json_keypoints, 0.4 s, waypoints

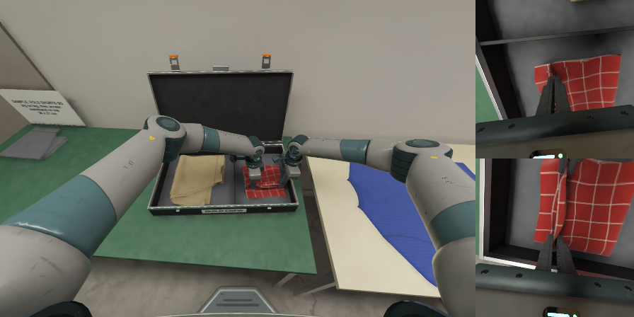R 629 -215 49, -4 11 -99, 100 8 -3, 9. L 618 -75 53, -3 -5 -100, 100 8 -3, 3. Base. Head 0 49. Camera 136 -2 808, 66 0 -75, 0 -100 0
{"right": {"points": [634.4, -227.5, 168.2, 614.7, -216.0, 49.5, 643.9, -213.6, 48.5]}, "left": {"points": [621.6, -68.9, 172.7, 629.6, -74.1, 52.6, 606.8, -76.0, 53.3]}, "base": [0.0, 0.0, 0.000], "head": [0.000, 0.849]}

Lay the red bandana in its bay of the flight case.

{"right": {"points": [627.6, -228.2, 159.8, 607.8, -216.8, 41.3, 633.4, -214.6, 40.0]}, "left": {"points": [614.3, -69.8, 164.1, 618.9, -75.2, 43.9, 599.0, -76.9, 44.8]}, "base": [0.0, -0.2, 0.000]}
